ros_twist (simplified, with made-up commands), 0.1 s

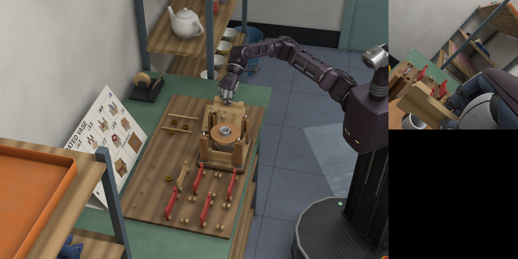R 526 -270 242, 25 24 -94, 69 63 34, 4, tips 12 30 104, 20 45 105, 5 46 105, -9 35 47, -18 35 43. Base. Camera 1174 1102 1468, -25 -70 -67, -93 37 -4

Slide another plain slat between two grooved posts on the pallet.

twist: {linear: {x: -0.036, y: -0.039, z: -0.036}, angular: {x: 0.05, y: -0.05, z: 0.30}}
gripper: {position: 0.000}
thumb: {thumb_x: 0.000, thumb_y: 0.000, thumb_z: 0.000}
index: {index_x: 0.000, index_y: 0.000, index_z: 0.000}
middle: {middle_x: 0.000, middle_y: 0.000, middle_z: 0.000}
ring: {ring_x: 0.000, ring_y: 0.000, ring_z: 0.000}
little: {little_x: 0.000, little_y: 0.000, little_z: 0.000}
cmd_vel: {linear: {x: 0.000, y: 0.000}, angular: {z: 0.00}}
